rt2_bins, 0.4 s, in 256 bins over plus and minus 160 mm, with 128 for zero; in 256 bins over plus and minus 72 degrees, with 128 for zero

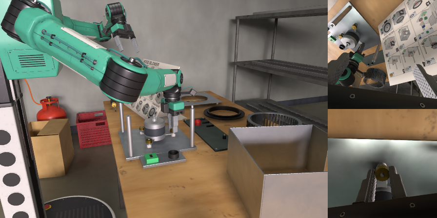R 545 -231 44, 1 -1 -100, 20 -98 2, 23. L 437 107 343, 22 -42 -88, 73 67 -14, 110. Base. Camera 251 -1157 439, 26 92 -30, 96 -28 -3

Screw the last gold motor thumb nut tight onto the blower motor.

0 128 128 128 128 129 115 219 128 128 128 128 128 128 0 128 128 128
